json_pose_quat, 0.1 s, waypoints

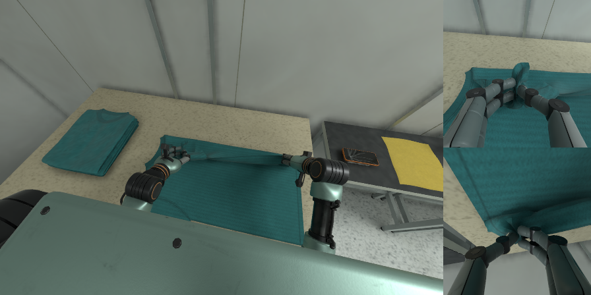R 487 -207 60, 58 13 -81, -4 99 14, 0, tips 0 -7 142, 12 9 145, -12 8 144. L 408 240 104, 83 -2 -55, -1 -100 2, 1, tips 0 8 142, 12 -11 145, -12 -10 145. Base. Head 12 57. Camera 119 14 648, 53 11 -84, 20 -98 0
{"right": {"position": [0.487, -0.207, 0.060], "rotation": [0.304, 0.000, 0.950, 0.071], "gripper": 0.000, "thumb": [0.000, -0.007, 0.142], "index": [0.012, 0.009, 0.145], "middle": [-0.012, 0.008, 0.144]}, "left": {"position": [0.408, 0.240, 0.104], "rotation": [0.014, 0.881, -0.001, 0.473], "gripper": 0.001, "thumb": [0.000, 0.008, 0.142], "index": [0.012, -0.011, 0.145], "middle": [-0.012, -0.010, 0.145]}, "base": [0.000, 0.000, 0.000], "head": [0.202, 1.001]}

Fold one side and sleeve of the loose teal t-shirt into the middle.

{"right": {"position": [0.479, -0.207, 0.049], "rotation": [0.331, 0.000, 0.940, 0.077], "thumb": [0.000, 0.014, 0.130], "index": [0.012, -0.009, 0.136], "middle": [-0.012, -0.009, 0.135]}, "left": {"position": [0.389, 0.240, 0.075], "rotation": [0.023, 0.862, 0.002, 0.506], "gripper": 0.000, "thumb": [0.000, -0.013, 0.130], "index": [0.012, 0.009, 0.135], "middle": [-0.012, 0.008, 0.136]}, "base": [-0.001, 0.000, 0.000], "head": [0.196, 1.002]}
